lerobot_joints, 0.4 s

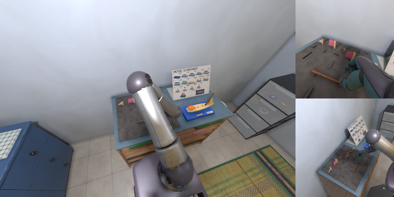R joints -16 53 -48 127 121 69 -109, 476 -51 97, 8 40 -91, 100 -5 6, 8, tips 15 31 125, 15 64 126, 7 43 74, -10 40 66, -21 39 59. Torso joints 725. Base. Head -16 47. Camera 36 132 811, 64 -19 -74, -27 -96 0
{"j1.pos": -15.7, "j2.pos": 53.3, "j3.pos": -48.3, "j4.pos": 126.6, "j5.pos": 121.3, "j6.pos": 68.6, "j7.pos": -108.6, "grip.pos": 8, "thumb_x.pos": 14.9, "thumb_y.pos": 30.7, "thumb_z.pos": 124.6, "index_x.pos": 15.5, "index_y.pos": 63.5, "index_z.pos": 125.7, "middle_x.pos": 6.7, "middle_y.pos": 43.5, "middle_z.pos": 73.8, "ring_x.pos": -9.8, "ring_y.pos": 40.5, "ring_z.pos": 65.6, "little_x.pos": -21.4, "little_y.pos": 38.7, "little_z.pos": 59.5, "t1.pos": 725.3, "forward.pos": 0.0, "left.pos": 0.0, "turn_left.pos": 0.0, "pan.pos": -15.9, "tilt.pos": 47.4}

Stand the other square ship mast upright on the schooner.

{"j1.pos": -14.0, "j2.pos": 58.9, "j3.pos": -37.8, "j4.pos": 125.4, "j5.pos": 128.4, "j6.pos": 73.6, "j7.pos": -107.4, "grip.pos": 8, "thumb_x.pos": 14.8, "thumb_y.pos": 30.8, "thumb_z.pos": 124.6, "index_x.pos": 15.4, "index_y.pos": 63.4, "index_z.pos": 125.6, "middle_x.pos": 6.6, "middle_y.pos": 43.8, "middle_z.pos": 73.2, "ring_x.pos": -9.9, "ring_y.pos": 40.5, "ring_z.pos": 65.4, "little_x.pos": -20.9, "little_y.pos": 38.8, "little_z.pos": 59.2, "t1.pos": 725.4, "forward.pos": 0.0, "left.pos": 0.0, "turn_left.pos": 0.0, "pan.pos": -15.9, "tilt.pos": 47.4}
